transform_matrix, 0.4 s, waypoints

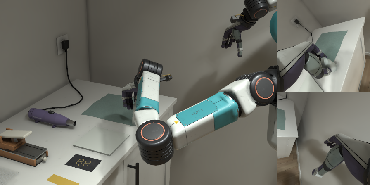R 451 19 1117, 0 0 -100, 100 0 0, 93, tips 15 -10 122, 21 103 119, 4 105 123, -13 105 119, -28 101 98. L 428 434 932, 5 1 -100, -98 -17 -5, 31, tips 15 -16 122, 21 -63 123, 4 -62 123, -12 -61 120, -28 -62 108. Camera -822 884 1565, 86 -32 -39, -34 -94 1
right matrix: 0.000 1.000 -0.001 0.451 1.000 0.000 0.000 0.019 0.000 -0.001 -1.000 1.117; gripper: 0.093; thumb: 0.015 -0.010 0.122; index: 0.021 0.103 0.119; middle: 0.004 0.105 0.123; ring: -0.013 0.105 0.119; little: -0.028 0.101 0.098
left matrix: 0.171 -0.984 0.047 0.428 -0.985 -0.171 0.010 0.434 -0.001 -0.048 -0.999 0.932; gripper: 0.031; thumb: 0.015 -0.016 0.122; index: 0.021 -0.063 0.123; middle: 0.004 -0.062 0.123; ring: -0.012 -0.061 0.120; little: -0.028 -0.062 0.108

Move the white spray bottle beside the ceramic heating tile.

left matrix: 0.171 -0.984 0.047 0.429 -0.985 -0.171 0.010 0.434 -0.002 -0.048 -0.999 0.949; gripper: 0.014; thumb: 0.016 -0.034 0.118; index: 0.021 -0.053 0.120; middle: 0.005 -0.054 0.120; ring: -0.012 -0.056 0.120; little: -0.028 -0.057 0.108
